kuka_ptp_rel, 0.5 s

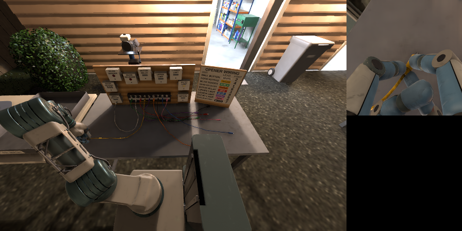R joints 6 37 32 98 3 52 44, 507 -306 52, -5 0 -100, 0 -100 0, 2, tips 0 -9 157, 23 0 159, 0 12 156, 24 0 99. Torso joints 577. Base. Head -90 48. Camera -60 84 727, 0 -67 -74, -100 0 0

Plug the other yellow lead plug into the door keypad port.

GRIP(0.0)
SET_index({index_x 1.0, index_y 0.0, index_z -1.1})
